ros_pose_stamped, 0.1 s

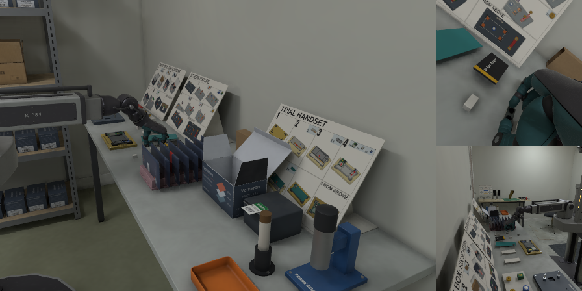R 620 277 840, -1 9 -100, 94 33 2, 6, tips 18 28 104, 18 64 105, 6 33 76, -8 29 69, -17 31 62. Base. Camera 645 -1088 1345, 16 92 -35, 99 -16 2
pose: {position: {x: 0.6200, y: 0.2769, z: 0.8400}, orientation: {x: -0.578, y: -0.815, z: -0.033, w: 0.031}}
gripper: {position: 0.0056}
thumb: {thumb_x: 0.0182, thumb_y: 0.0281, thumb_z: 0.1045}
index: {index_x: 0.0185, index_y: 0.0641, index_z: 0.1052}
middle: {middle_x: 0.0065, middle_y: 0.0334, middle_z: 0.0759}
ring: {ring_x: -0.0077, ring_y: 0.0290, ring_z: 0.0694}
little: {little_x: -0.0168, little_y: 0.0306, little_z: 0.0615}
base: {forward: 0.0000, left: 0.0000, turn_left: 0.000}

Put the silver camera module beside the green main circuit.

pose: {position: {x: 0.5903, y: 0.3206, z: 0.8466}, orientation: {x: -0.581, y: -0.812, z: -0.036, w: 0.031}}
gripper: {position: 0.0019}
thumb: {thumb_x: 0.0175, thumb_y: 0.0300, thumb_z: 0.1029}
index: {index_x: 0.0187, index_y: 0.0601, index_z: 0.1030}
middle: {middle_x: 0.0064, middle_y: 0.0333, middle_z: 0.0763}
ring: {ring_x: -0.0080, ring_y: 0.0290, ring_z: 0.0687}
little: {little_x: -0.0162, little_y: 0.0309, little_z: 0.0627}
